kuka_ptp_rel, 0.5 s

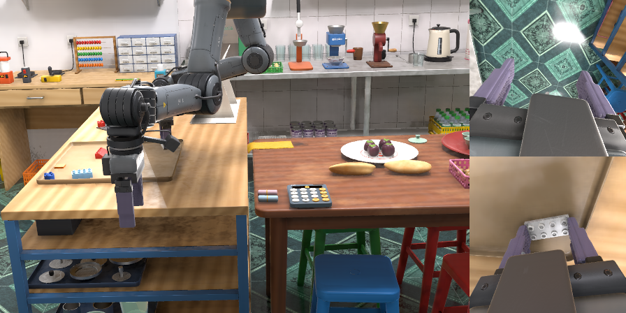R joints -24 -4 13 103 -9 -78 -22, 269 -305 873, 0 0 -100, 29 -96 0, 57. L joints 6 22 67 81 12 -104 -80, 203 737 1051, 0 0 -100, 0 -100 0, 94. Torso joints 663. Base. Camera -27 1858 1527, 2 -95 -31, -100 -1 -3

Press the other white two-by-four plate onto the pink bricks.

R: PTP_REL {A1 0.16, A2 -1.36, A3 1.96, A4 4.10, A5 -1.38, A6 -3.92, A7 -1.13}
R: GRIP(47.2)
